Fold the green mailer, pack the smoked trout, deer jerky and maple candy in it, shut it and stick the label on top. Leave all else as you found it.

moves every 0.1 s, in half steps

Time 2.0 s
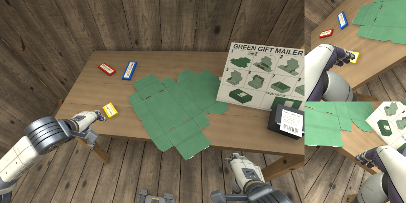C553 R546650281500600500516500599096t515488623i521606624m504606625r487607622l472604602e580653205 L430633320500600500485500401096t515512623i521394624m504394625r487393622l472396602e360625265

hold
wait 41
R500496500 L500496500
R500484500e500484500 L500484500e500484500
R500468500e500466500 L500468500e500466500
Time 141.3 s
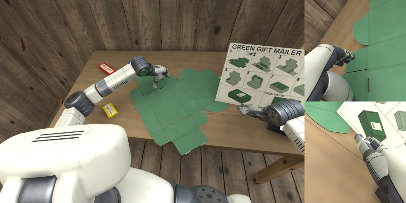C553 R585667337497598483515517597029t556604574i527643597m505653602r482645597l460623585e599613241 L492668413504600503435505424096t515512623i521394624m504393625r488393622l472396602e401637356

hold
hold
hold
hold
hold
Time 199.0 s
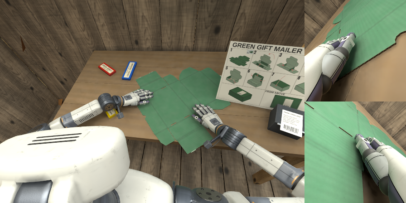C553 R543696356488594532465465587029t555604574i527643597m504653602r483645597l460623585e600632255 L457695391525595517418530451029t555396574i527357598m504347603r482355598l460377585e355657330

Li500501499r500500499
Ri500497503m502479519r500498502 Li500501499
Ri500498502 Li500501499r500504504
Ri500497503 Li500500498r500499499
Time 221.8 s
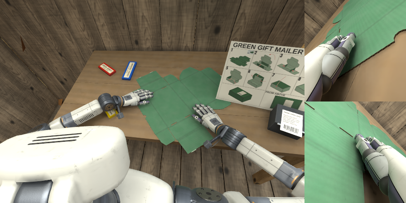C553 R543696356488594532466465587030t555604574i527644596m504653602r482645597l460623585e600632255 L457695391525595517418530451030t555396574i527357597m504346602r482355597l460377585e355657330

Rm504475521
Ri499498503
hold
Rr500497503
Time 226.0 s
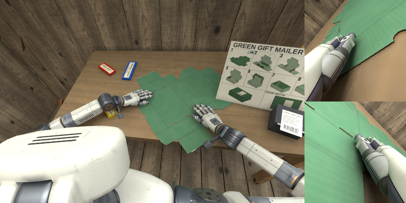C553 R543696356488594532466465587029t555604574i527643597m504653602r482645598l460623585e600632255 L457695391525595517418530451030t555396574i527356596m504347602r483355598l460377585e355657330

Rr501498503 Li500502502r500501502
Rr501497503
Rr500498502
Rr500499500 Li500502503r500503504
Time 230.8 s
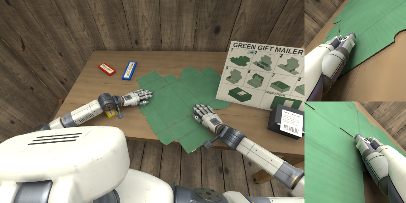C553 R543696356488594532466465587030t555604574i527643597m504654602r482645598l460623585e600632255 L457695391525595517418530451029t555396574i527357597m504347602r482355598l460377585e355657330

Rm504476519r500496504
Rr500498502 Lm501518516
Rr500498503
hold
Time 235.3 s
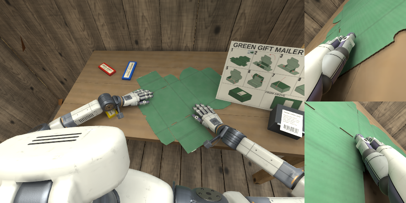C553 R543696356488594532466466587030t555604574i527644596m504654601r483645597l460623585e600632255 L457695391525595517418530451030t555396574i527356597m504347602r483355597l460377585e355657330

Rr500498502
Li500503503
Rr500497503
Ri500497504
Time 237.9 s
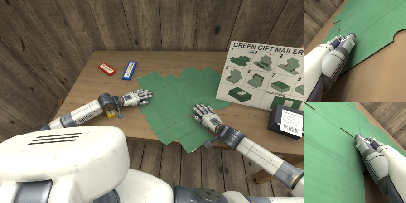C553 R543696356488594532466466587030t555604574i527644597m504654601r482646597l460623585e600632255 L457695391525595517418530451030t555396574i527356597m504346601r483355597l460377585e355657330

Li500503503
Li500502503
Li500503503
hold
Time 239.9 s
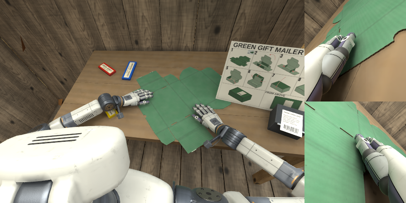C553 R543696356488594532466465587030t555604574i527644597m504654602r482645597l460623585e600632255 L457695391525595517418530451029t555396574i527357597m504347602r482355597l460377585e355657330

Rr501496504 Li500504505r500501502
Rm504475520 Li500504505
Lr500501501
R500532496484500495500m504475520r500498502 L497528498i500503503r500500501
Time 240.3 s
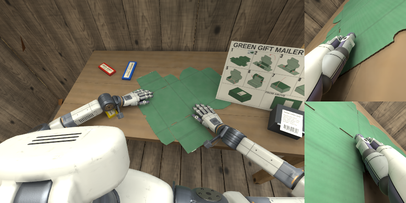C553 R543696356488594532466465587029t555604574i527643597m504653602r482644598l460623585e600632255 L457695391525595517418530451029t555396574i527357597m504347602r482355598l460377585e355657330

R504532493484498495500 L499528490491498511500
R509532494483494494500 L498526480491494511500e501498503
R513532491483492494500i500497503 L499526468491492511500i500503504r500500499e498504496
R514532490483492494500 L499526464491490511500i501504504m503518517e500510493
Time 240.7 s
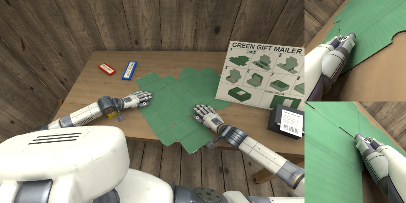C553 R544696356486594532461465585029t555604574i527643597m505653602r483645598l460623585e600630254 L457695387525595518421530447030t555396574i526356597m502346602r482355597l460377585e353658329

R514532490483494494500r500498501 L501526468491492511500i501503504r500501500
R513532491483496494500m503475519 L500526477491494511500m504519517r500501501
R509532494484498495500 L500526486m505518516r500501502
Ri499496504r500497503 Li502503504r500501502
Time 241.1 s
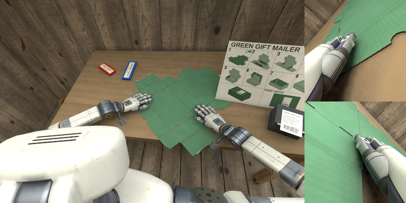C553 R546696355485594532458465584029t555604574i528644597m505653602r483644597l460623585e600629254 L457695383524595519423530444030t555396574i526356597m503346601r482355597l460377585e352660327

Ri498496504r499498503 Li501504504
Rm502474520 Li501505505m505519517
Rm502475520
Li500504504
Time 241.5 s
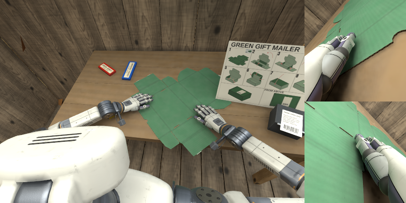C553 R546696355485594532458465584029t555604574i527643597m505653602r482644598l460623585e600628254 L458695383524595519423531444030t555396574i528357597m504346602r482355597l460377585e352660326

hold
Ri499496504
Rm503474521 Li499503504
Ri499496505
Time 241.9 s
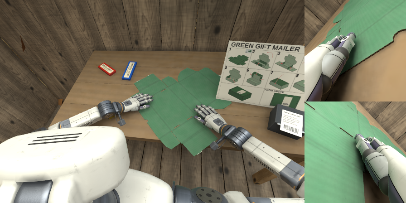C553 R546696355485594532459465584029t555604574i527643597m505653602r482644598l460623585e600628254 L458695382524595519423530444030t555396574i528356597m505346602r482355597l460377585e352660326

Ri499495505 Li498504504
Ri499496504m502475520r501499502 Li498503503
Ri499497504 Lm503519516
Ri499496505 Li498503504
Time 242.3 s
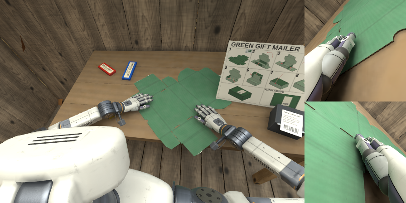C553 R546696355485594532459465584029t555604574i526643597m504653602r482645598l460623585e600628254 L458695382524595519423531444030t555396574i527356597m505347602r482355597l460377585e352660326

Ri499497504m503476520r501500501
Li498504504
Rr500499502 Li499502502m503519517
Rr500498502 Li499503502
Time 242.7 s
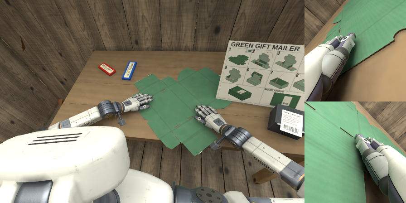C553 R546696355485594532459465584030t555604574i526644597m504653602r482645597l460623585e600628253 L458695382524595519423531444030t555396574i527356597m505347602r482355597l460377585e352660326

Rr500499501 Li499503503
Ri500496503 Lm502519517
Rr500499500 Li499504505
hold
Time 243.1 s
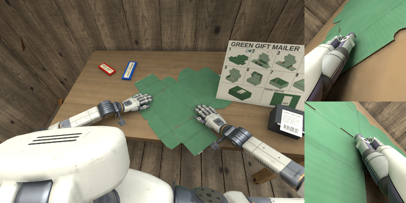C553 R546696355485594532459465584029t555604574i526643596m504654602r482645597l460623585e600628254 L458695382524595519423531444030t555396574i526357597m505346602r482355597l460377585e352660326

Ri501497504r500498501 Li499504504
Ri501498503r500498503
Ri501497504r500499501 Lr500502501
Rr500499502 Lm501519517
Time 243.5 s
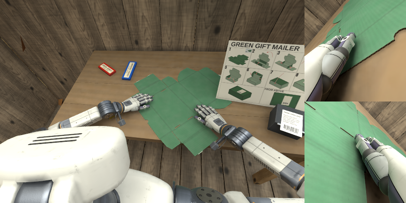C553 R546696355485594532459465584030t555604574i526644596m504654602r482645597l460623585e600628254 L458695382524595519423531445029t555396574i526357597m505347602r482355597l460377585e352660326

Ri501496504r500498502 Li500504505r500501501
hold
Ri501496504 Li500504504
Rm504474521r500498503 Li500503504r500502502
Ri501496505 Lr500501502
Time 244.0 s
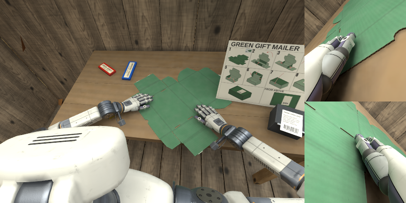C553 R546696355485594532459465584030t555604574i527643597m504654602r482645597l460623585e600628254 L458695382524595519423531445030t555396574i526356597m505347602r482356597l460377585e352660326

Lm500519517r500501502
Rm504474520 Li500505505r500501501
Rr500499502 Li500506506r500501500
Li500505505m500519516r500501501
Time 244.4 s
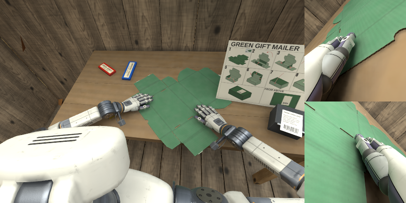C553 R546696355485594532459465584029t555604574i527643597m504653602r482645598l460623585e600628254 L458695382524595519423531445029t555396574i526357598m505347602r482356597l460377585e352660326

Rm504475520r500499501 Li501503502
Ri501496504
hold
hold
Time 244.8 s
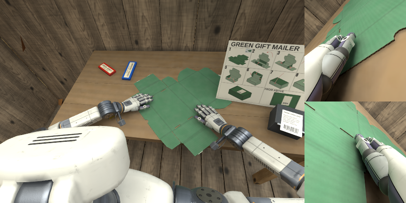C553 R546696355485594532459465584029t555604574i527643597m504653602r482645597l460623585e600628254 L458695382524595519423531445029t555396574i527357597m505347602r482355597l460377585e352660326

Ri500497503 Li500502503
hold
hold
Lr500501501
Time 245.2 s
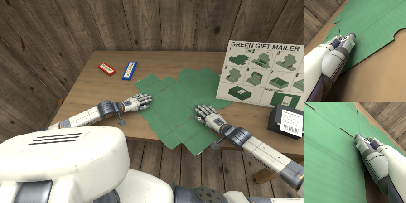C553 R546696355485594532459465584029t555604574i527643597m504653602r482645597l460623585e600628254 L458695382524595519422531445029t555396574i527357597m505347602r482355597l460377585e352660326

Rm504475520r501498501
hold
Lm500518516
Rm504476520r500499501 Li500503504
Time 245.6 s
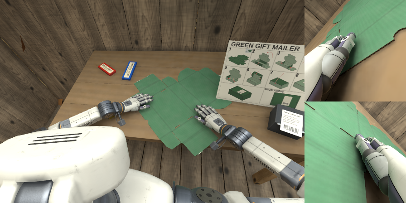C553 R546696355485594532459465584029t555604574i527643597m504653602r483645597l460623585e600628254 L458695382524595519422531445030t555396574i527356597m505347602r482355597l460377585e352660326

hold
hold
hold
Li500504504m499518517
Rm504475521
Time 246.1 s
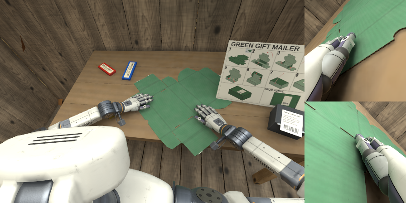C553 R546696355485594532459465584030t555604574i527644596m504654601r483645596l460623585e600628254 L458695382524595519422531445030t555396574i527356597m504347602r482355597l460377585e352660326

Li500503503
Ri501497505r499499502 Lm500518516
Li501503503m500517515
Rr499498503
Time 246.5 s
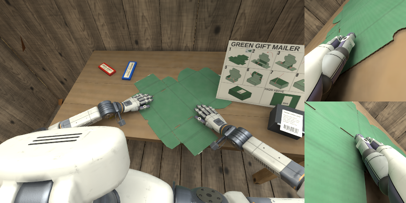C553 R546696355485594532459465584030t555604574i527644597m504654602r482645597l460623585e600628253 L458695382524595519422530445030t555396574i527356597m504346602r482355597l460377585e352660326

Ri500495505 Lm500518516
Ri500495506
Ri500496505 Lm500519516
Ri500496504m504475520
Ri500493507r500498503
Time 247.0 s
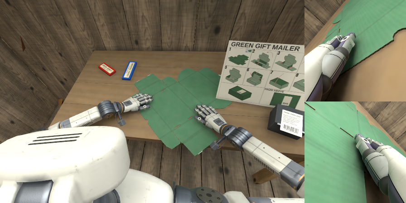C553 R546696355485594532459465584029t555604574i527643597m504653602r482645597l460623585e600628253 L458695382524595519422530445029t555396574i527357597m504347602r482355597l460377585e352660327

Ri500497503
Rr501497502 Lm501519517
Ri501498501r501495505
Ri501498501r501497503
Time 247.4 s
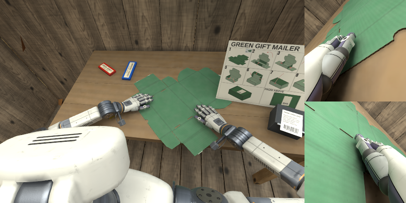C553 R546696355485593532459464584028t555604574i527642599m504652603r482644599l460623585e600628253 L458695382524595519422530445030t555396574i527357597m504347602r482355597l460377585e352660327

Ri501498500m504477518r500499500 Li500503504
hold
Rr500499500
Ri500498501r500498502 Li499503503
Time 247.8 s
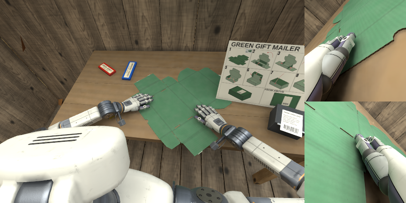C553 R546696355485594532459465584029t555604574i527643596m505653602r482644597l460623585e600628254 L458695382524595519422531445030t555396574i527356597m504347602r482355597l460377585e352660327

Ri500500499
Rr500498502
Ri500501499
Ri499497504r500498502
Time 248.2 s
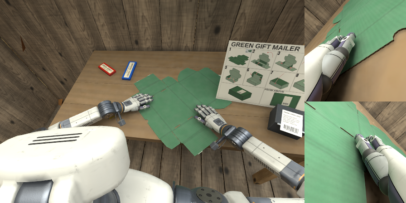C553 R546696355485594532459465584030t555604574i527644594m504654601r482645596l460623585e600628254 L458695382524595519422531445030t555396574i527356597m504347602r482355597l460377585e352660327

Ri499498503r500499502
Ri500501500r500497504
Ri500501501r500498503 Lm501519517
Ri500499502
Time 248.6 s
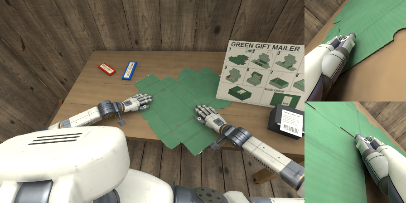C553 R546696355485594532459465584031t555604574i527645595m504654601r482645597l460623585e600628254 L458695382524595519422531445030t555396574i527356597m504347602r482355597l460377585e352660326

Ri500498503r501498503
Ri500499501m504475521
Ri500498502
hold
Ri499497503m503474521
Lr501502502
Rr500497503
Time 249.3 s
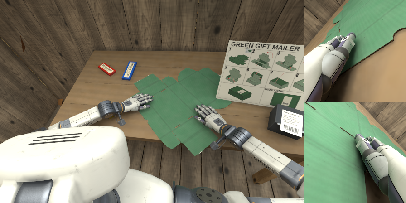C553 R546696355485594532459465584030t555604574i527644596m504654601r483645597l460623585e600628254 L458695382524595519422530445030t555396574i527356597m504346602r482355597l460377585e352660327

Ri500497503 Li500504504
Rr500497503 Lr500501502
Ri500497504m504474521
Ri500498503
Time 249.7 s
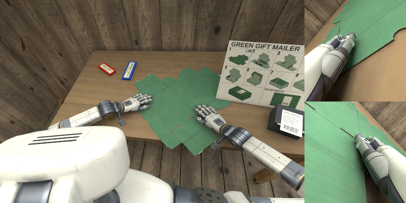C553 R546696355485594532459465584030t555604574i527644596m504654602r482645597l460623585e600628254 L458695382524595519422531445029t555396574i527357597m504347602r483355598l460377585e352660327

Ri500497504 Lr500501500
Lr500501501
Li500504504
hold
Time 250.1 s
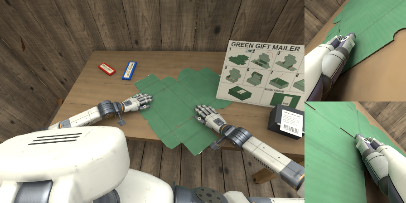C553 R546696355485594532459465584030t555604574i527644597m504653602r482645597l460623585e600628254 L458695382524595519422531445029t555396574i527357597m504347602r483355597l460377585e352660327

Rm504474521 Li499504505
Lr499501500
Lr499500500
Li500503504r499501501
Lr500501501
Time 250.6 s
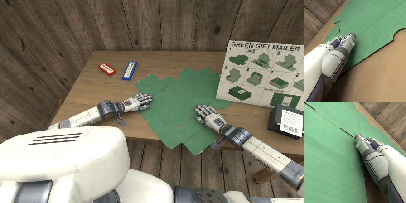C553 R546696355485594532459465584030t555604574i527644597m504653602r482645597l460623585e600628254 L458695382524595519423531445030t555396574i526357597m504347602r482355597l460377585e352660326

Li500503503
Rr501498503 Li500504504
Li500503503
hold
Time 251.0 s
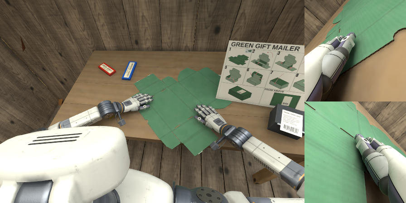C553 R546696355485594532459465584030t555604574i527644597m504653602r483645598l460623585e600628254 L458695382524595519423531445030t555396574i527357597m504347602r482355597l460377585e352660326

Rr500498502 Li500503504
Ri501497503r500499502
Li500504504r501501501
Li500507507
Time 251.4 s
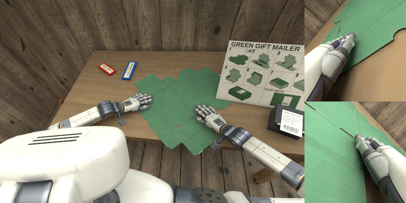C553 R546696355485594532459465584029t555604574i527644597m504653602r482645597l460623585e600628254 L458695382524595519423531445030t555396574i527356597m504347602r482355597l460377585e352660326

Rm504475521r500497504 Li500506505
Rr500496504 Li500503502
Rr500495505 Li500503502r500501502
Rr500498502
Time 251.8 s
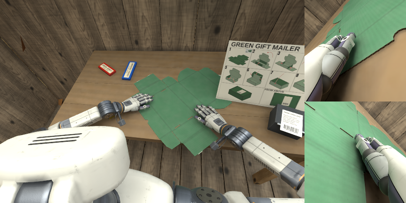C553 R546696355485594532459465584029t555604574i527643597m505653603r483644599l460623585e600628253 L458695382524595519423531445029t555396574i527357597m504347602r483355597l460377585e352660327

Ri500497503m503476519r500499501 Li500502502r500501501
Rr500499500 Li500501502r500500501
Rr500499500
Rr500500499 Li500502503
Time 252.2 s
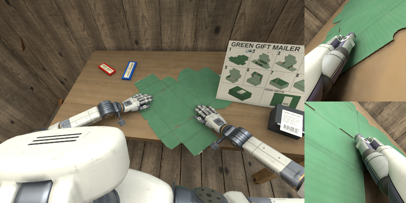C553 R546696355485593532459464584028t555604574i527642598m504652603r483644599l460623585e600628253 L458695382524595519422531445030t555396574i527356596m504346602r483355597l460377585e352660326

Rr500500499 Li500504504r499500499
Rm504477518r500500498 Li500503504
Rr500500498 Lr500501501
Rr499499498
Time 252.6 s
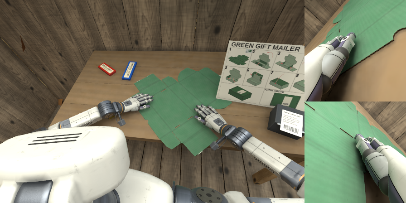C553 R546696355485594532459465584029t555604574i527643597m504653603r483644599l460623585e600628253 L458695382524595519422531445030t555396574i527356597m505347602r482355597l460377585e352660326

Ri499498503m503478518r499500497
Rr500499499 Li500503503
Rr500502495 Li500502502
Ri500497503r500501499 Li500503503
